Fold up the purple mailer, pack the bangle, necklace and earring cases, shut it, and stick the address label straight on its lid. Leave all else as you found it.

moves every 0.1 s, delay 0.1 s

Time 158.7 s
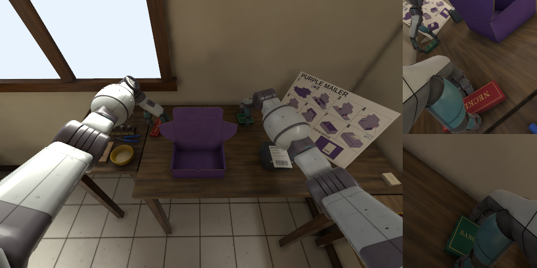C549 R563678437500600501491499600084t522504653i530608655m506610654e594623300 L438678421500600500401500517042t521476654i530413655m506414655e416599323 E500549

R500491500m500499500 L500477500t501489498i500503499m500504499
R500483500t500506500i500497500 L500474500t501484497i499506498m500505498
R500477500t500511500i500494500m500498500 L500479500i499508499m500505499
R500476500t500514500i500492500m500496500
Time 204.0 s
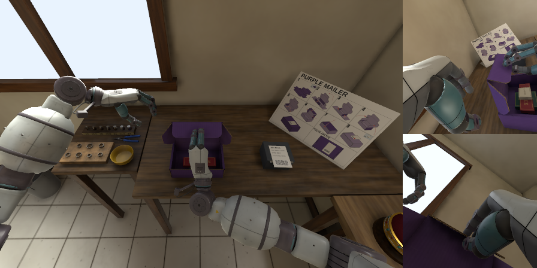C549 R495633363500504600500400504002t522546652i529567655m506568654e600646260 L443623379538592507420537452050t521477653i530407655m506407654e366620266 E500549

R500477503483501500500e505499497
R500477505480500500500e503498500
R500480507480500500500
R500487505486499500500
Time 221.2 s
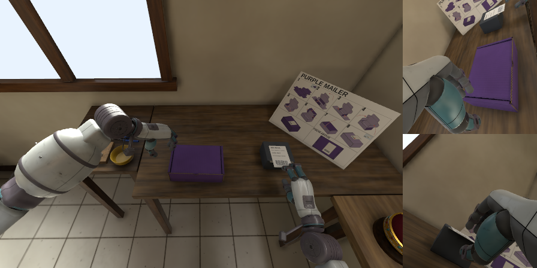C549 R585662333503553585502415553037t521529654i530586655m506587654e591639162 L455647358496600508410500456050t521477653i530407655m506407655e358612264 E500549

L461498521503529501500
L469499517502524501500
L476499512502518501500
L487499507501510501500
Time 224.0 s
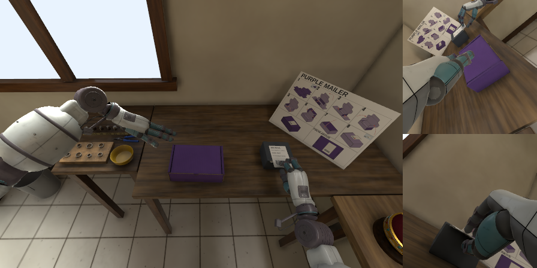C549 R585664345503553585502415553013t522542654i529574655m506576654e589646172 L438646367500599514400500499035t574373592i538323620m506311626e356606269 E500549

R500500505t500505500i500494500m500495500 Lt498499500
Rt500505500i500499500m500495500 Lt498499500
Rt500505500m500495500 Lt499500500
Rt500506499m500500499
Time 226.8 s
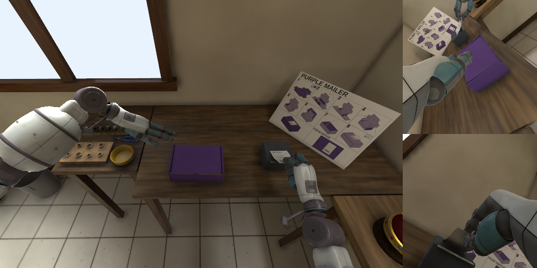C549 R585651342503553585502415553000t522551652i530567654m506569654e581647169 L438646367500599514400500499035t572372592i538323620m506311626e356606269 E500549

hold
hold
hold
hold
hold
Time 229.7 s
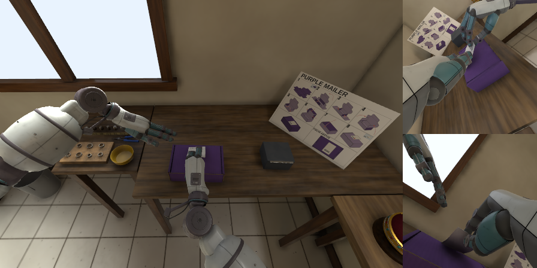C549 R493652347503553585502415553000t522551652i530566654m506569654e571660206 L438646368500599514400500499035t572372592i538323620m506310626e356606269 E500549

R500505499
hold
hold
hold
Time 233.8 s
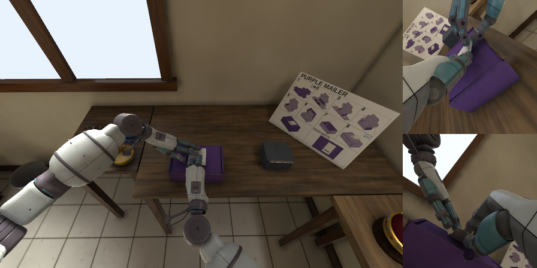C549 R494658345505553585503415553000t522550652i530566654m506568653e572660203 L463671368505598520400505503036t572372592i537322619m506309625e370621271 E500549

R500499502t500503499i500496498m500499500 Lm501506507
R500498502t499500500i500499500m500499500 Li502504504
R500496503t500499500i500501500m500501500 Lm501506507
R500496503t500499500i500501500 Li502504505
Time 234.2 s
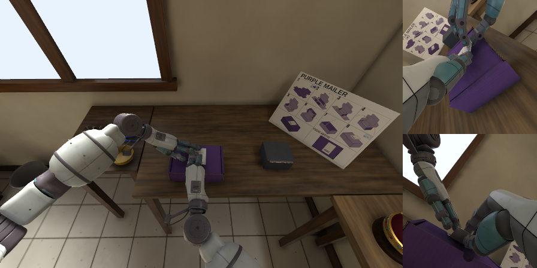C549 R494657345505553584503415553000t521549652i530567654m506568653e571660203 L463671368505598521400505503036t572372592i538322619m506310625e370621271 E500549

R501496503t500499500i500501500m500502500 Lm501507507
R501497503t500499500i500502500m500502500
R500497503t500494500i500505500m500505500
R500497503t499488500i500510500m500509500 Li502504504
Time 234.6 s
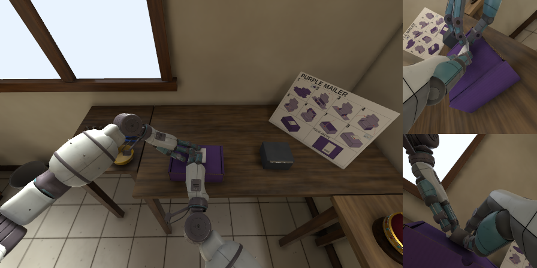C549 R494656346505553585503415553002t522547652i530569654m506571653e571660204 L463671368505598521400505503035t572372592i538322619m507310625e370621271 E500549

R500497502t499482500i500513500m500513501
R500497502t500479500i500514500m500514501
R500497503t500478500i500513501m500513501 Li501504504
R500497503t500483500m500507501
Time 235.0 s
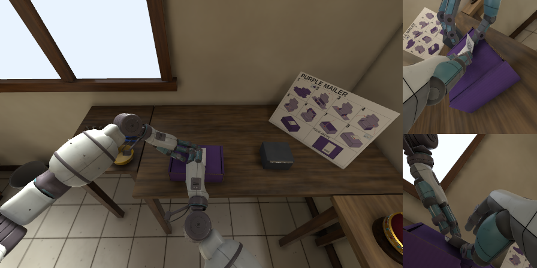C549 R494655347505553585503415553035t521528652i530583654m506585654e571660204 L463671368505598521400505503035t572372592i538323619m507310625e370621271 E500549

R500497503 Lm500506507
R500498502500501500500
R500499502t500495501
R500500501t500498501
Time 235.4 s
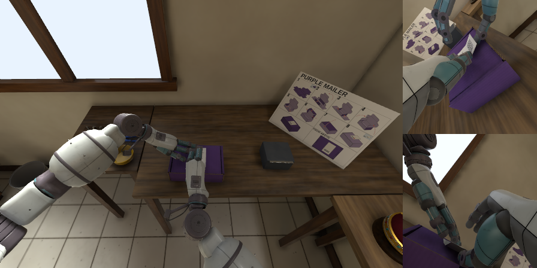C549 R494653348505553585503415553051t521518652i530590655m506590655e570660205 L463671368505598521400505503035t572372592i538323619m506310626e370621271 E500549

R500501500t500500501
R500501498t500502501 Li501504505
R500501497t499503501 Lm501507507
R500500496t499504500
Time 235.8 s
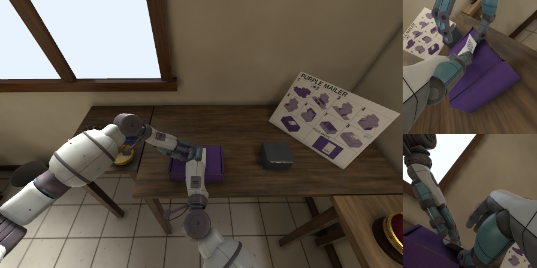C549 R494653347506553585503415553049t522520654i530590655m506590655e570660204 L463671368505598521400505503035t572372592i537322619m506310626e370621271 E500549

R500500495t499504500
R500500493t499504500
R499500489t499503500
R499499485t499502499
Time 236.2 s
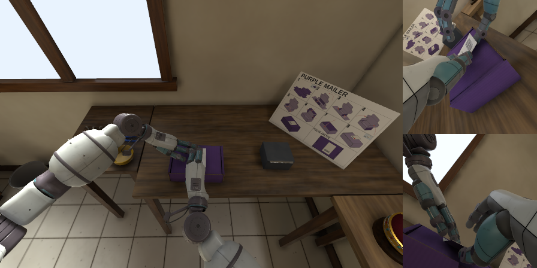C549 R494653344506553585503415553044t522525654i530590655m506590655e571660202 L464670367506598521400505504035t572372592i539322619m508311626e370621271 E500549

R499499481t499502499
R499499479 L498506501500499506500i498505505m497506507
R498499482 Lm497506507
R499499489t499500499 Li497505505m496506507
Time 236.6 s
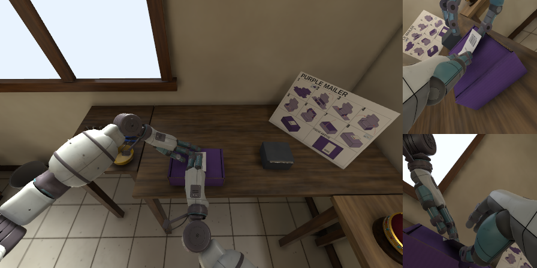C549 R494653338506553585503415553042t521527653i530590655m506590655e572658197 L464670367506598521400505505035t572372592i539323619m509311626e370621271 E500549

L498506502m496506507
R500500501 Li498505505m496506507
Rt500499500 Lm496506507
Li499505506
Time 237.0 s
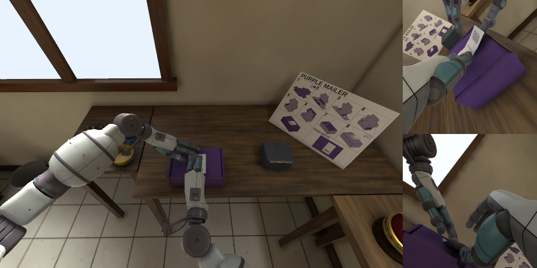C549 R494653337506553585503415553042t521527652i530590655m506590655e572658196 L463670367506598521400505505035t572372592i537323619m507310626e370621271 E500549

Li499506506m497505505
R500501501 Li500505506
R500502501
Lm497506506
Li501504505
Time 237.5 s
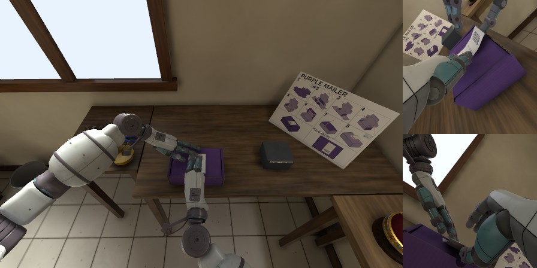C549 R493653337506553585503415553043t521526653i530590655m506590655e572658196 L463670367506598521400505505035t572372592i537323620m506310626e370621271 E500549

hold
hold
R500501503e504501505 Lm498505506
R500502504e503501506
R500502506e501501505 Lm499505506
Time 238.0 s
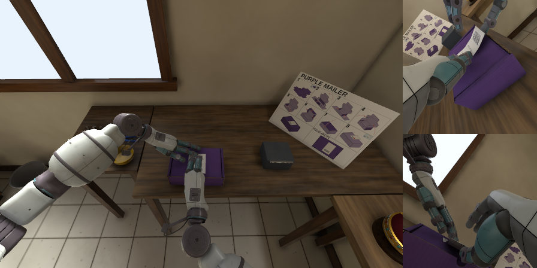C549 R494653337505553585503415553043t521526653i530590655m506590655e573658197 L463670367506598521400505505035t572372592i537323620m505310626e370621271 E500549

R500502506e499501503 Li501504505m499505505
R500501506e499501503
R500501505e500501502 Li501504504
Re500500502 Li501506506m499505505
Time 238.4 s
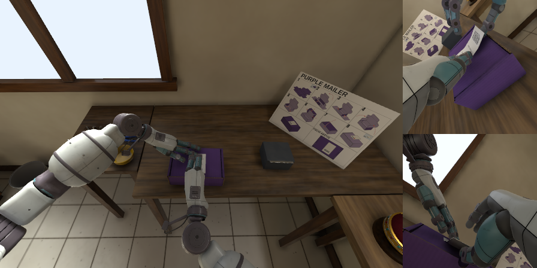C549 R493654339505553585503415553043t521526653i530590655m506590655e573659199 L463670367506598521400505505035t572372592i537322620m506311626e370621271 E500549

R501501502
Li501505504
Lm499504505
hold
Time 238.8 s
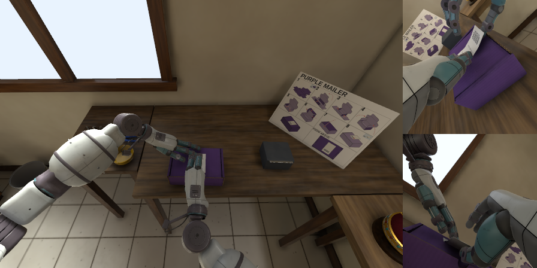C549 R494654340505553585503415553043t521526653i530590655m506590655e572659200 L463671368505598521400505505035t572372592i538323619m506311626e370621271 E500549

Rt501502501i500495500m499496500 L499504501i501504505
R499501500500499500500t501504501i500494500m499494500 L499499501i501503504m500505505
R500501499i500493500 L499495501
R500502499t500505500i500493500m500494500 L498492501i500505505
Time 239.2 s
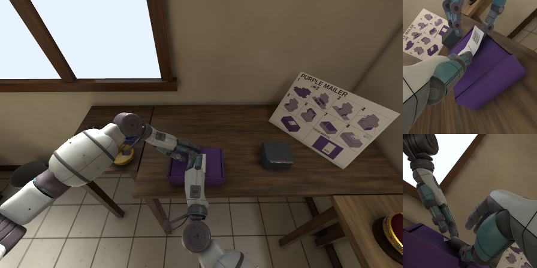C549 R493654339505553585503415553035t522529654i530584655m505585655e573659199 L463669367504598521400503504034t572372592i538324621m506312628e370621271 E500549

R500502499t500505500i500493500m500494500 L495492500
R499502498500499500500t500505500i500493500m500494500 L490493497i499501502
Rt500505500i500493500m500494500 L486496494i499497497m500497497
R500501497t500505500i500493500m500494500 L483499493i499496496m500496496
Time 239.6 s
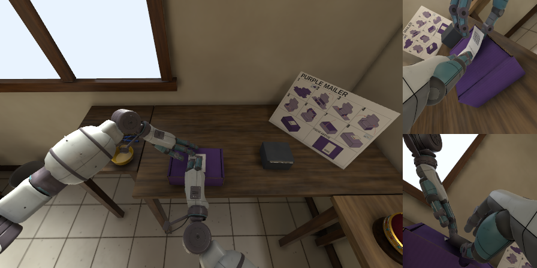C549 R493655338504553585503415553023t522534654i530577655m505579655e574659199 L461667367501598521400500503031t572372592i538327624m506315630e368619271 E500549

R500502498t500505500i500493500m500494500 L482501493i500497496m500496496
R500502498500499500500t500506499i500493499m500494499 L482501494i500498498
R499502498t500506499i500493499m500494499 L483501494
Rt500505500m500494500 L482502493
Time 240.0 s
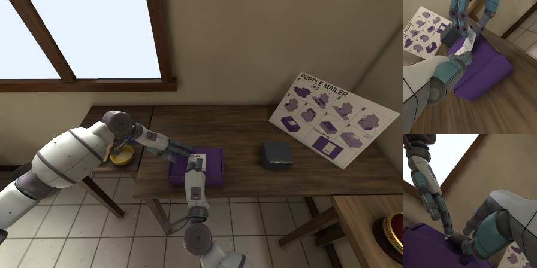C549 R493655338503553585502415553007t522541653i530567655m505570654e575658198 L453666364501598521400500503035t572372592i538323619m506311626e362616266 E500549

R500502498m500495500 L482502493
R500502498t499504500m500496500 L482501494
R500502498500499500500t499505500 L486503495
R500502498t500505500 L490507496
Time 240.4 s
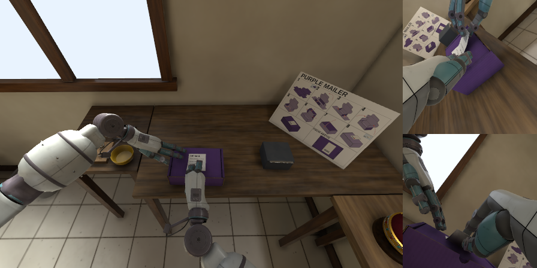C549 R493656337503553585502415553000t521545653i530565654m505565654e575658198 L446667361501598521400500504035t572372592i538323620m506311626e358614262 E500549

Rt500506500 L495509498
Rt500503499 L498508500
Rt501507497i499495498m501497498 L500508500
Rt501510496i499492497m501495498 L500509499
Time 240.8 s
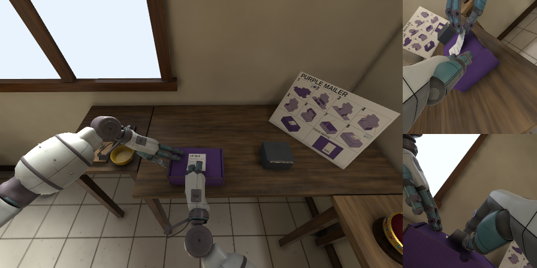C549 R493656337502553585502415553000t521547654i530566655m505566655e576658198 L444670361501598521400501504036t572372592i537322619m506310625e358614261 E500549

Rt501512496i499492497 L500509499m501501501
hold
Rm500496498 Li501502502
Lm502503503
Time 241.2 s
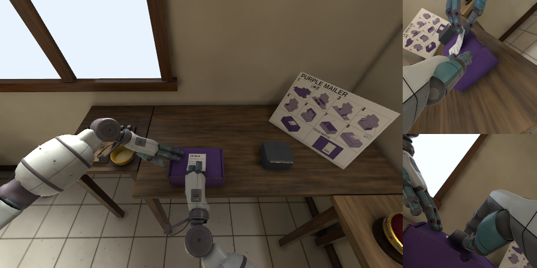C549 R493656337502553585502415553000t521548653i529564654m506565655e576658198 L444671361504598521400503503037t572372592i537321617m505309623e358614260 E500549

Li501503503m502503504
R500499500 Li502503504
R500495503 Lm502504505
R500491505
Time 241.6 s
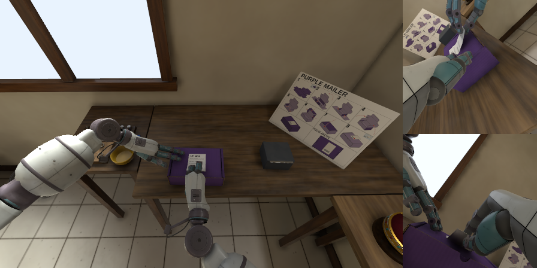C549 R493655337502553585502415553000t521548653i529564654m506565654e576658198 L445671361504598521400504503036t572372592i537322618m506309624e358615260 E500549

R500489508 Li502503504m502504505
R500489508 Li502503504m503504505
R500488509
R500488509 Li501504504m502504504
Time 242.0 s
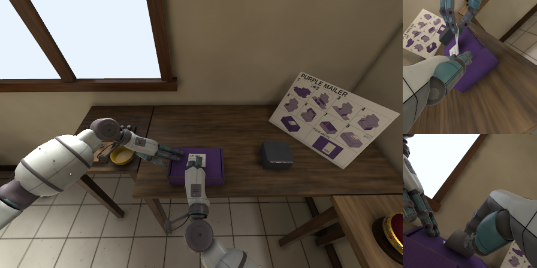C549 R493651340502553585502415553000t521548653i529564654m506564654e574659200 L445671361504598521400504503036t572372592i538322619m506309625e358615260 E500549

R501489510 Lm502503503
R501489510 Lm502504504
R500489510
R500489509
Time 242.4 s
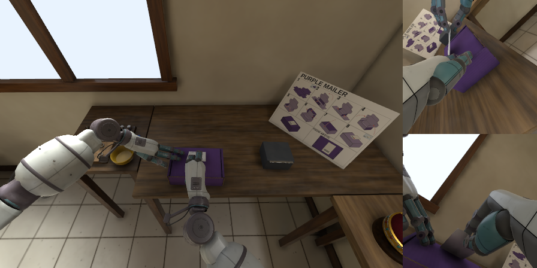C549 R493646344503553585502415553000t521548653i529564654m506564654e572660203 L445671361504598521400504503035t572372592i538323619m506310625e358615260 E500549

R500488508 Lm502504505
R500487507
R500487505 Li502503504
R500489503
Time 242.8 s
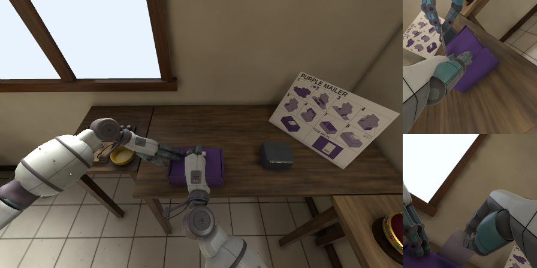C549 R493641347502553585502415553000t521548653i529564654m506564654e570660206 L445671361504598521400504503036t572372592i538322619m506310625e358615260 E500549

Lm503505505
R500498501 Li501503503
Li501502502
L500505500500500505500m502505505
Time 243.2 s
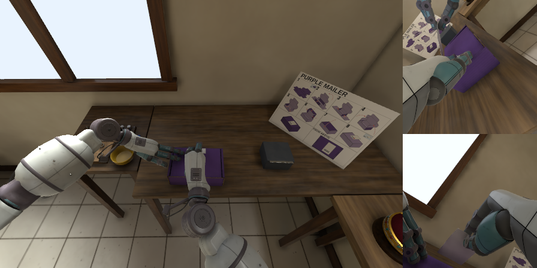C549 R493640347502553585502415553000t521548653i529564654m506564654e570660206 L445671361504598521400504503035t572372592i538322619m506310625e358615260 E500549

Li501503503
hold
R500503501 L499503500i501504503m502505506
R500507502 L499501500m502506506
R500511502 L499498500i501504504m502505506
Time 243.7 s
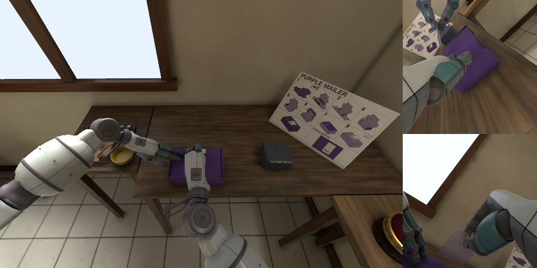C549 R493641347502553585502415553000t521548653i529564654m506564654e570660206 L445670361504598521400503503035t572372592i538323619m507311626e358614260 E500549

R500512502 L499496500i500504505
R500513500 L499495501i500504504m502505505
R500512497 L500494501i500503503m501503503
R500511494 L501494502
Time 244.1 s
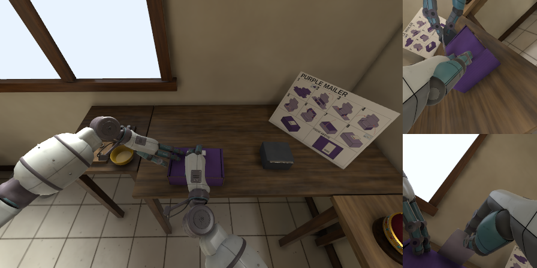C549 R493645347502553585502415553000t521548653i529564654m506564654e571660205 L445668361502598521400501503031t572372592i538327623m508314630e358613261 E500549

R500511493 L503494503i500498498m499499500
R500511493 L504494505i499496497m498496497
R500511494 L504494505i499496497m498496496
R500511494 L504494505i499497497
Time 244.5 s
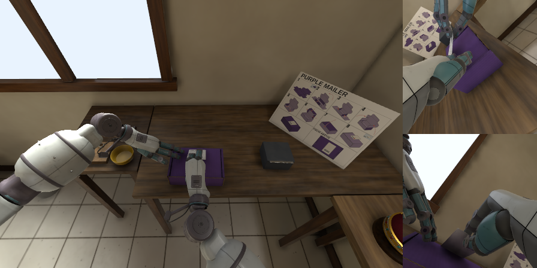C549 R493649345502553585502415553000t521548653i529564654m506564654e572659203 L446665362500598521400500503033t572372592i538325621m507312628e359613263 E500549

R499511495 L504495505m500497496
R499508496 L503496504i500499499m500497496
R500504498
hold
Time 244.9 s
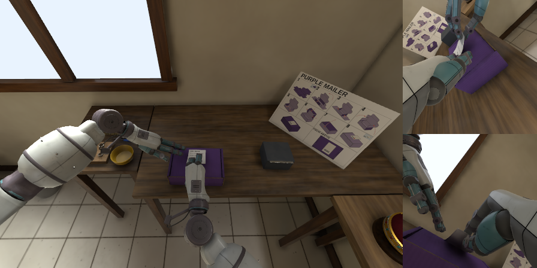C549 R493653343502553585502415553000t521548653i529564654m506564654e573659202 L447664364500598521400500503034t572372592i537323619m506312628e359613265 E500549

Lm500497496
hold
L500500500
hold
R500501499
hold
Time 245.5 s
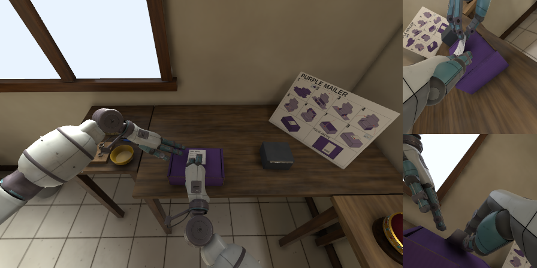C549 R493653343502553585502415553000t521548653i529564654m506564654e573659201 L447663364500598521400500503034t572372592i537323620m506313629e359613265 E500549

hold
hold
R500502499 L511501499
R500505498 L521502499
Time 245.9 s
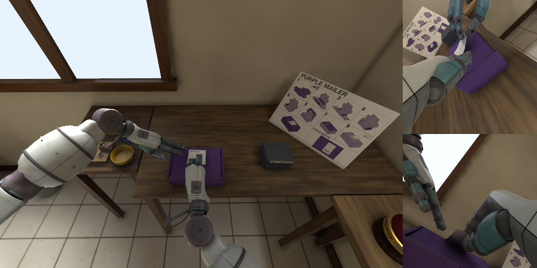C549 R493653343502553585502415553000t521548653i529564654m506564654e573659201 L448663364500598521400500503034t572372592i537323620m506313629e360614266 E500549

R500508497 L528502499
R501508497 L527502500
R500508497 L525504499
R500508497 L521507499
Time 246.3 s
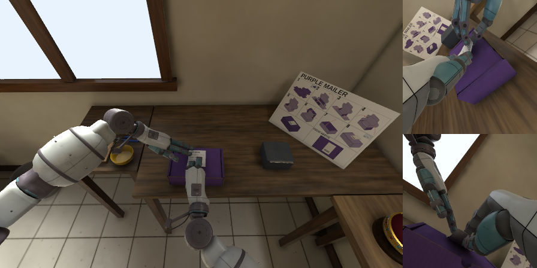C549 R493656341502553585502415553000t521548653i529564654m506564654e574659200 L459665364500598521400499503034t572372592i537323620m506313629e365617269 E500549

R500506498 L513509499
L506512500
L501513500
R500501499 L500512500m500499498
